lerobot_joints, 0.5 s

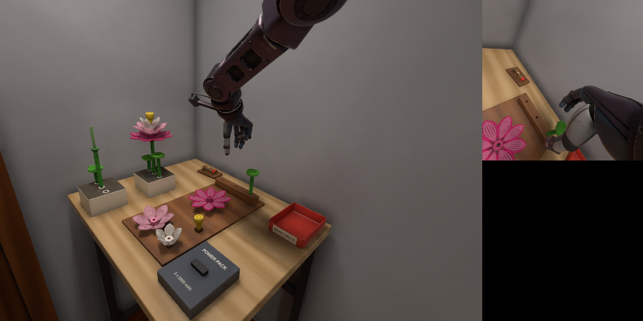R joints 77 65 -113 100 32 -51 91, 491 -345 184, -2 -1 -100, 91 -41 -1, 54, tips 12 6 104, 20 73 105, 5 72 105, -8 33 55, -18 32 50. Torso joints 824. Base. Camera -127 -368 402, 92 0 -38, 3 -100 7
{"j1.pos": 77.3, "j2.pos": 65.1, "j3.pos": -113.0, "j4.pos": 100.5, "j5.pos": 32.1, "j6.pos": -50.6, "j7.pos": 91.3, "grip.pos": 67, "thumb_x.pos": 12.4, "thumb_y.pos": 5.6, "thumb_z.pos": 104.2, "index_x.pos": 20.1, "index_y.pos": 72.5, "index_z.pos": 105.0, "middle_x.pos": 5.2, "middle_y.pos": 72.3, "middle_z.pos": 104.8, "ring_x.pos": -8.4, "ring_y.pos": 33.4, "ring_z.pos": 55.1, "little_x.pos": -18.0, "little_y.pos": 32.3, "little_z.pos": 49.6, "t1.pos": 824.0, "forward.pos": 0.0, "left.pos": 0.0, "turn_left.pos": 0.0}

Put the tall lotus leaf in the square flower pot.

{"j1.pos": 73.5, "j2.pos": 63.1, "j3.pos": -114.7, "j4.pos": 85.7, "j5.pos": 32.8, "j6.pos": -42.1, "j7.pos": 95.6, "grip.pos": 67, "thumb_x.pos": 12.5, "thumb_y.pos": 5.6, "thumb_z.pos": 104.2, "index_x.pos": 20.1, "index_y.pos": 72.7, "index_z.pos": 105.0, "middle_x.pos": 5.2, "middle_y.pos": 73.0, "middle_z.pos": 104.7, "ring_x.pos": -8.4, "ring_y.pos": 33.3, "ring_z.pos": 55.1, "little_x.pos": -17.7, "little_y.pos": 32.3, "little_z.pos": 49.6, "t1.pos": 823.1, "forward.pos": -0.1, "left.pos": -0.1, "turn_left.pos": 0.0}
